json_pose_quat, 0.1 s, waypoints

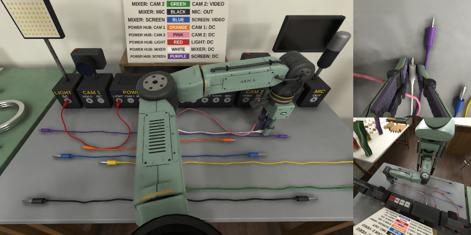R 647 -322 840, 1 -6 -100, -100 -7 0, 17. Base. Head 0 46. Camera 236 0 1322, 70 0 -72, 0 -100 0
{"arm": {"position": [0.647, -0.322, 0.840], "rotation": [0.018, 0.731, -0.682, 0.021], "gripper": 0.017}, "base": [0.000, 0.000, 0.000], "head": [-0.001, 0.801]}

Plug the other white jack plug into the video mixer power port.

{"arm": {"position": [0.646, -0.310, 0.840], "rotation": [0.017, 0.735, -0.678, 0.017]}, "base": [-0.001, 0.000, 0.000], "head": [-0.013, 0.788]}
